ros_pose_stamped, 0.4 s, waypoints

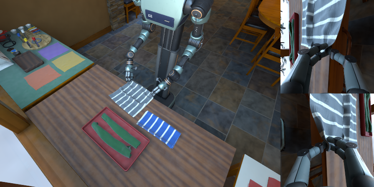R 353 -104 801, 57 44 -69, 77 0 64, 0, tips 0 -6 142, 12 7 144, -12 8 145. L 352 149 804, 66 -35 -66, -71 0 -71, 0, tips 0 5 143, 12 -6 145, -12 -4 145. Base. Camera 976 508 1724, -49 -38 -78, -62 79 0
right_pose: {position: {x: 0.3529, y: -0.1037, z: 0.8005}, orientation: {x: 0.593, y: 0.703, z: 0.384, w: 0.082}}
right_gripper: {position: 0.0000}
right_thumb: {thumb_x: 0.0000, thumb_y: -0.0056, thumb_z: 0.1425}
right_index: {index_x: 0.0115, index_y: 0.0068, index_z: 0.1444}
right_middle: {middle_x: -0.0115, middle_y: 0.0085, middle_z: 0.1453}
left_pose: {position: {x: 0.3520, y: 0.1493, z: 0.8038}, orientation: {x: -0.594, y: 0.691, z: -0.384, w: 0.148}}
left_gripper: {position: 0.0000}
left_thumb: {thumb_x: 0.0000, thumb_y: 0.0047, thumb_z: 0.1428}
left_index: {index_x: 0.0115, index_y: -0.0062, index_z: 0.1448}
left_middle: {middle_x: -0.0115, middle_y: -0.0043, middle_z: 0.1446}
base: {forward: 0.0000, left: 0.0000, turn_left: 0.000}

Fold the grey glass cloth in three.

right_pose: {position: {x: 0.3502, y: -0.1030, z: 0.8026}, orientation: {x: 0.588, y: 0.703, z: 0.390, w: 0.090}}
right_thumb: {thumb_x: 0.0000, thumb_y: -0.0030, thumb_z: 0.1413}
right_index: {index_x: 0.0115, index_y: 0.0040, index_z: 0.1434}
right_middle: {middle_x: -0.0115, middle_y: 0.0036, middle_z: 0.1433}
left_pose: {position: {x: 0.3350, y: 0.1500, z: 0.8059}, orientation: {x: -0.594, y: 0.691, z: -0.384, w: 0.148}}
left_thumb: {thumb_x: 0.0000, thumb_y: -0.0092, thumb_z: 0.1347}
left_index: {index_x: 0.0115, index_y: 0.0061, index_z: 0.1391}
left_middle: {middle_x: -0.0115, middle_y: 0.0074, middle_z: 0.1386}
